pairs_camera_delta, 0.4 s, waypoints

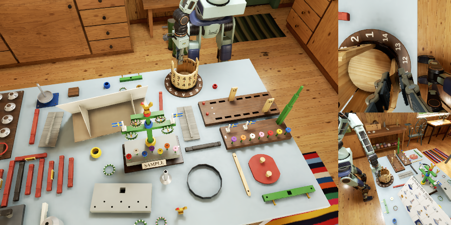R 61 -311 1456, 0 59 81, -39 -74 55, 18. Base. Camera 1108, 0 -58 -81

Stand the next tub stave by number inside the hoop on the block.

position x=+11 y=-52 z=-85 rotation rx=+0.2 ry=+0.2 rz=+0.4 grip=+8 | base forward=+0 left=+0 turn_left=+0.0
